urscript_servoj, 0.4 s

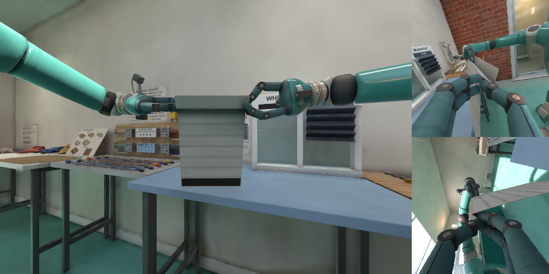R joints 90 73 -54 86 -15 56 -83, 576 -103 1065, 3 99 -14, 7 -14 -99, 0, tips 0 -1 143, 12 3 145, -12 2 144. L joints 121 55 -109 53 24 88 149, 599 74 1063, -28 -96 -9, -91 29 -28, 0, tips 0 6 144, 12 -6 145, -12 -6 145. Torso joints 386. Base. Head 0 0. Camera 186 0 983, 100 0 0, 0 -100 0
servoj([1.5671, 1.2757, -0.9427, 1.5029, -0.2581, 0.9744, -1.4490]) # right
rq_move(255) # right
set_thumb([0.000, -0.001, 0.143]) # right
set_index([0.012, 0.003, 0.145]) # right
set_middle([-0.012, 0.002, 0.144]) # right
servoj([2.1149, 0.9563, -1.9086, 0.9205, 0.4133, 1.5275, 2.6026]) # left
rq_move(255) # left
set_thumb([0.000, 0.006, 0.144]) # left
set_index([0.012, -0.006, 0.145]) # left
set_middle([-0.012, -0.006, 0.145]) # left
set_torso([0.386])
set_base([0.000, 0.000, 0.0000])
set_head([-0.0015, 0.0010])

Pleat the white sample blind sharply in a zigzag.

servoj([1.5731, 1.2626, -0.9445, 1.5108, -0.2619, 0.9596, -1.4487]) # right
set_thumb([0.000, 0.026, 0.123]) # right
set_index([0.012, -0.021, 0.131]) # right
set_middle([-0.012, -0.018, 0.132]) # right
servoj([2.1334, 0.9622, -1.8908, 0.9517, 0.3692, 1.4816, 2.4963]) # left
set_thumb([0.000, -0.023, 0.124]) # left
set_index([0.012, 0.017, 0.132]) # left
set_middle([-0.012, 0.018, 0.132]) # left
